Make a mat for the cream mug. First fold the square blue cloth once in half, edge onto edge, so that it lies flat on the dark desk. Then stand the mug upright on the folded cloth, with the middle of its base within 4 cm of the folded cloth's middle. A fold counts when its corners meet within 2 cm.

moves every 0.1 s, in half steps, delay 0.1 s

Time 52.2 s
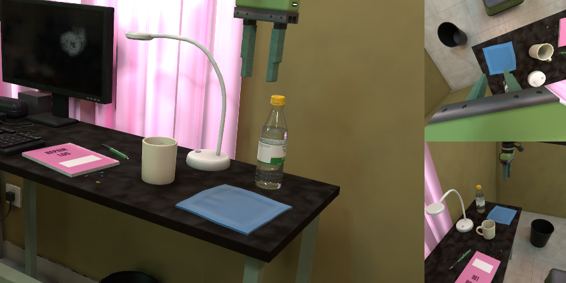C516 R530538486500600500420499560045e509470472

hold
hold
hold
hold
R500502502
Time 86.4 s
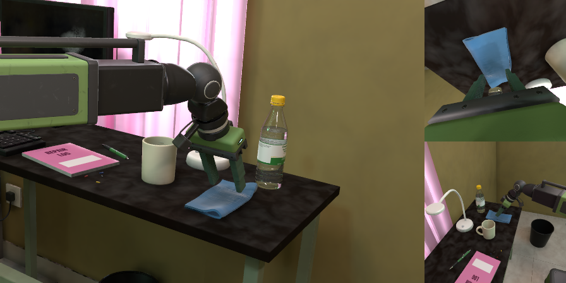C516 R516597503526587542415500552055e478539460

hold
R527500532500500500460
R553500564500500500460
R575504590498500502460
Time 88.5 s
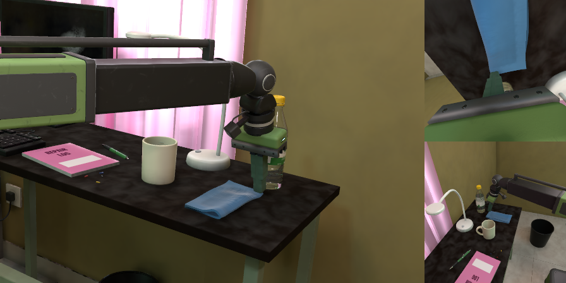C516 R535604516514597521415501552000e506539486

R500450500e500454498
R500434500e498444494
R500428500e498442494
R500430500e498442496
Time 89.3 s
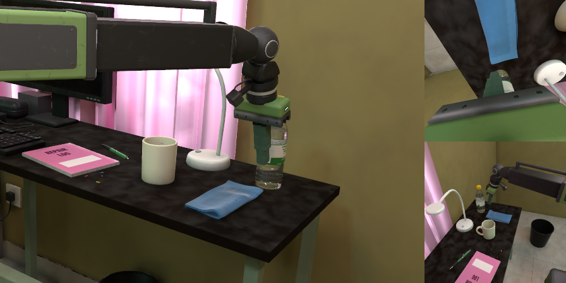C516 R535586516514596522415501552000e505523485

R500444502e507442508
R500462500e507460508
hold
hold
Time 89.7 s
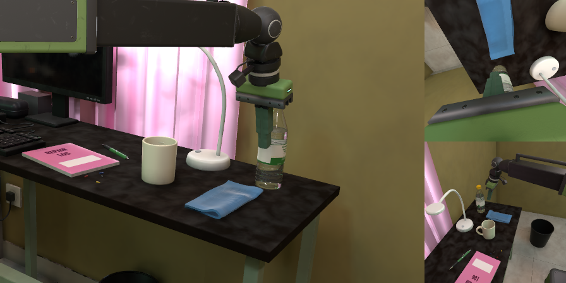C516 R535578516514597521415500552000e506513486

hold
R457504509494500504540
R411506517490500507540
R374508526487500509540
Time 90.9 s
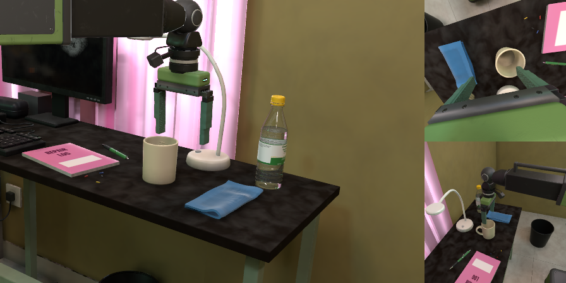C516 R483580525502600502415500553110e467513504

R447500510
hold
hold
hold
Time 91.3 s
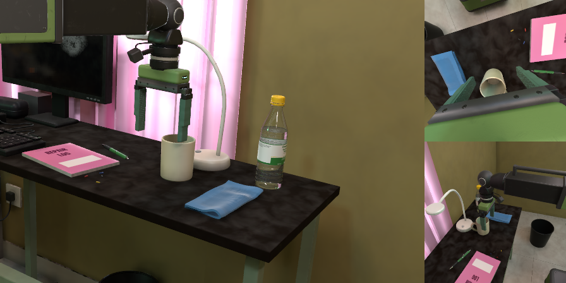C516 R476580527500600500415500553110e462513506

hold
hold
R540500529500500498500
R572500553
R572500551
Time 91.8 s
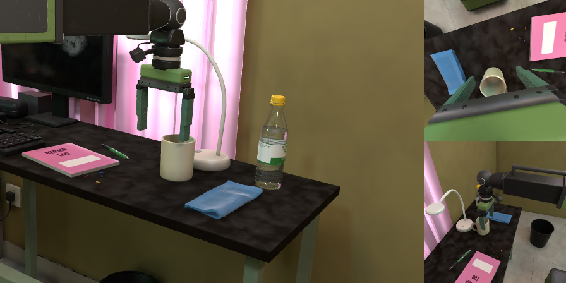C516 R479580529500600500415500553110e463513507

R543500531
hold
hold
hold
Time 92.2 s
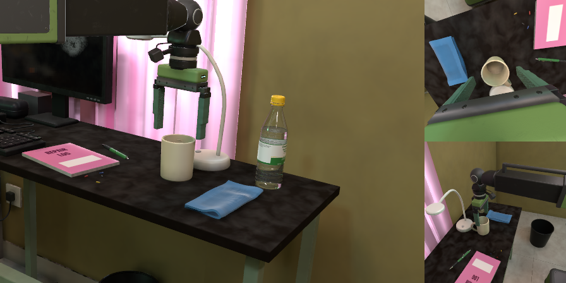C516 R486580534500600500415500553110e471513514

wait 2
R500500500
R500510500e500510500
R500526500e500528500
R500546500e500542500
R500560500e500554500
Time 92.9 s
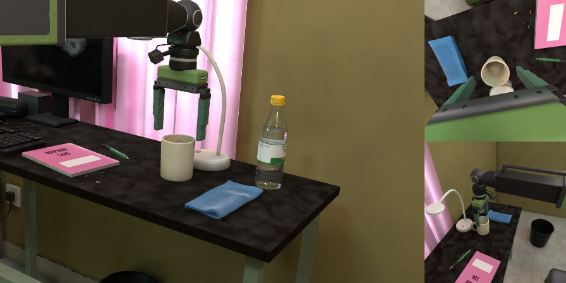C516 R486582534500600500415500553110e471516514

R500562500e500558500
R500554500e500554500
R500538500e500538500
hold
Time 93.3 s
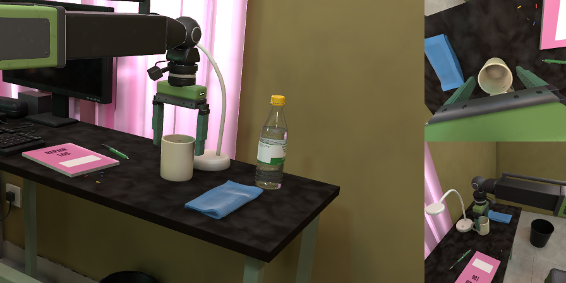C516 R486590534500600500415500553110e471523514

hold
hold
R500498500500500500460
R500500500500500500460
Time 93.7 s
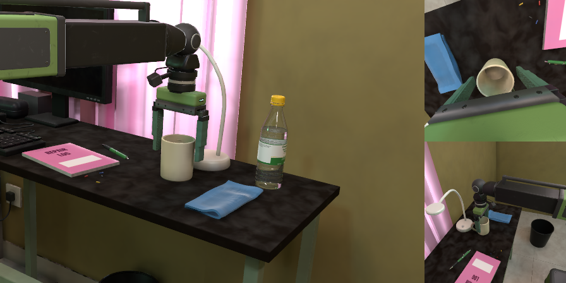C516 R486593534500600500415500553110e471526514

R500500500500500500460
R500500500500500500460
R500500500500500500490
R500500500500500500490
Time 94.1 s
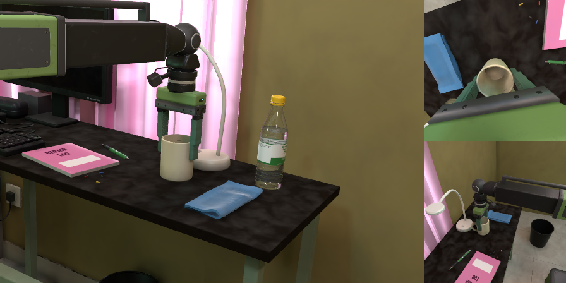C516 R486593534500600500415500553079e471526514

R500500500500500500490
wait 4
R500498500
R500486500e500486500
R500470500e500470500
R500456500e500456500
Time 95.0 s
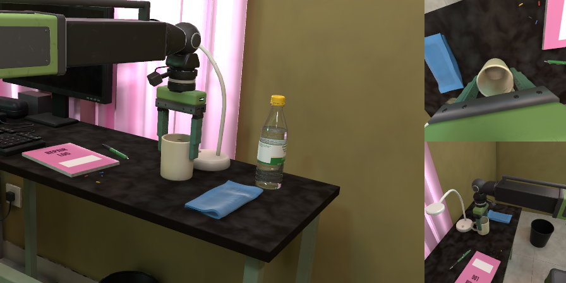C516 R486591534500600500415500553079e471524514

R500454500e500456500
R500466500e500468500
Re500484500
hold
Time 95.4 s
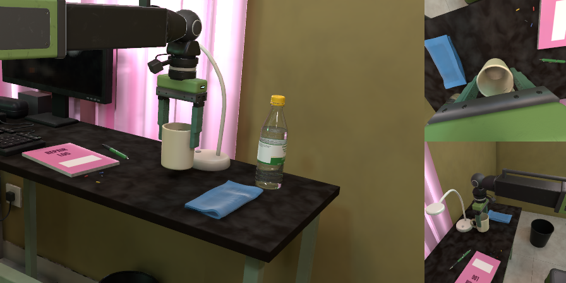C516 R486585534500600500415500553079e471519514

hold
R528500470
R555500438
R578500414
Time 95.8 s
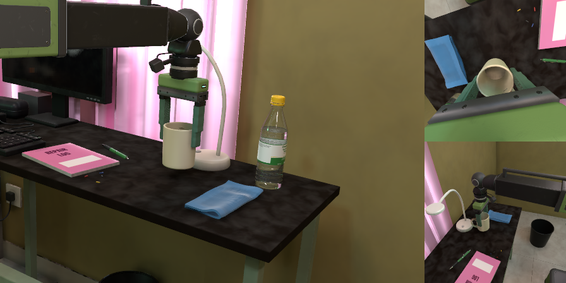C516 R488585532500600500415500553079e472518513

R583498405
R583500405
R585500403
R585500405
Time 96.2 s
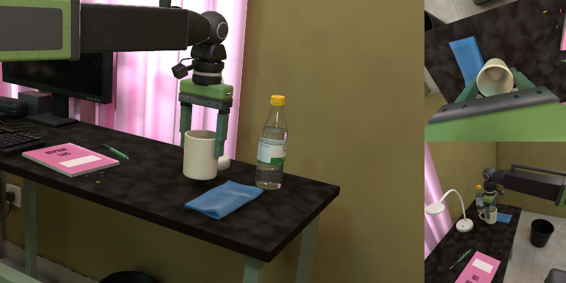C516 R504585515500600500415500553079e486518496

R581498409
R557498435
R531498463
hold
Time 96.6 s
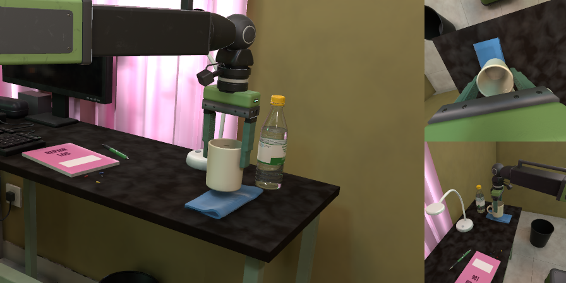C516 R514585503500600500415500553079e495518487

hold
R500500500
hold
R500504502e500508502
R500516500e500520502
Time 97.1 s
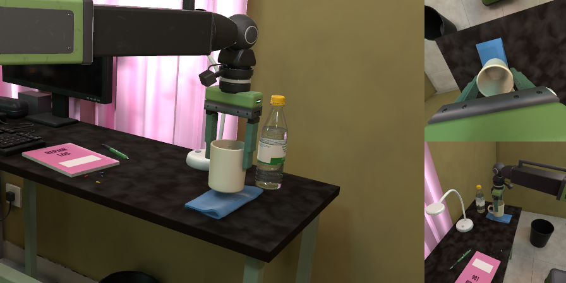C516 R515585502500600500415500553079e496518486

R500532500e500534502
R500538500e500540500
R500532500e500534500
Re500520500
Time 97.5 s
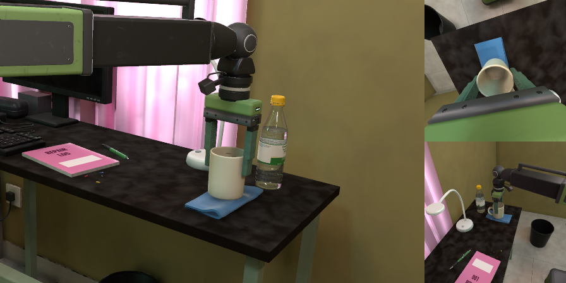C516 R515590503500600500415500553079e496523486

hold
hold
hold
R500502500500500500531
hold
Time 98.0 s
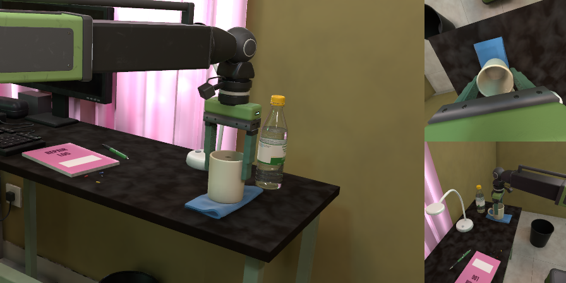C516 R515591502500600500415500553079e495524486

hold
hold
hold
hold
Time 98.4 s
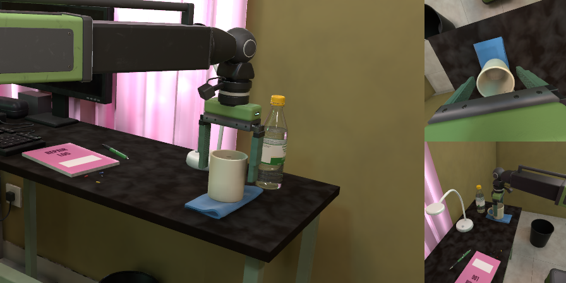C516 R515591502500600500415500553110e495524486

hold
hold
hold
R500490500e500490502
R500474500e500476502
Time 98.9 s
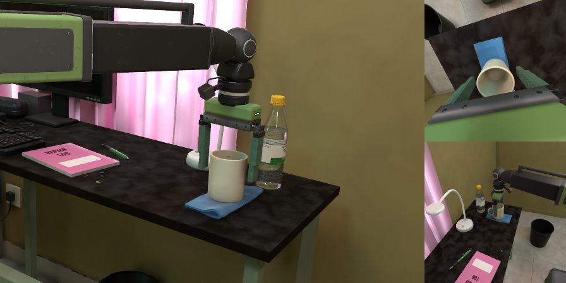C516 R515591502500600500415500553110e495524486

R500456500e500458502
R500440500e500448502
R500428500e500442502
R500426500e500442502
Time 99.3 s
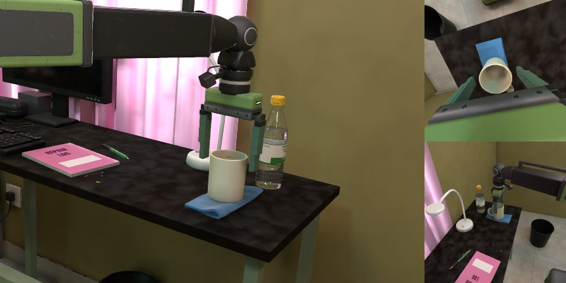C516 R515583502501600500415500553110e495516486

R500428500e500442502
R500428500e500442502
R500430500e500442502
R500430500e500442502
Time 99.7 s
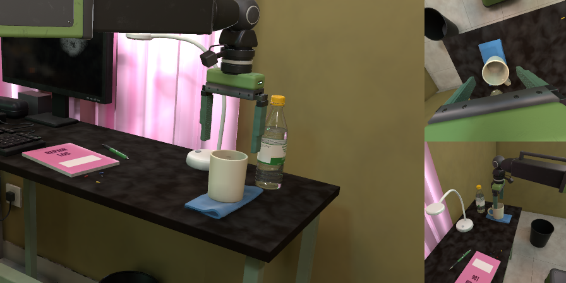C516 R515573502501600500415500553110e495506486

R500434500e500442502
R500446500e500448502
hold
hold
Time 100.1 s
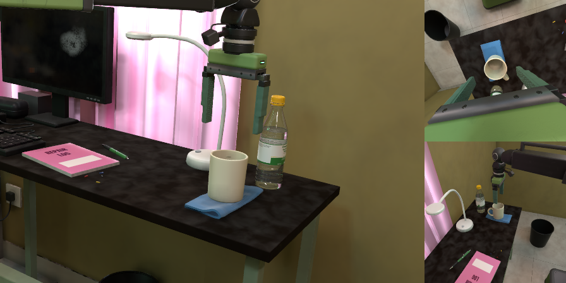C516 R515564502501600500415500553110e495497486

hold
hold
hold
hold
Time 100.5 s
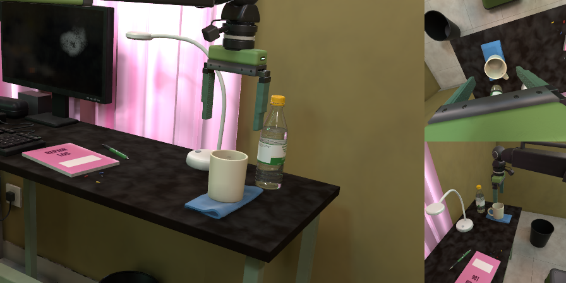C516 R515564502500600500415500553110e495497486

hold
hold
hold
hold
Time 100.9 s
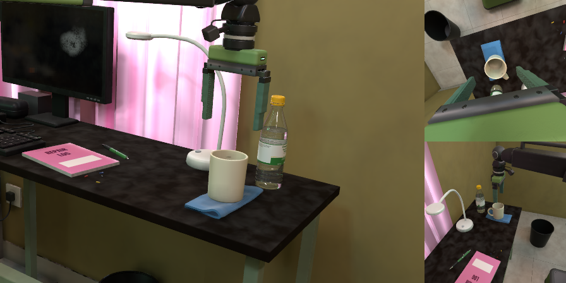C516 R515564502500600500415500553110e495497486

done
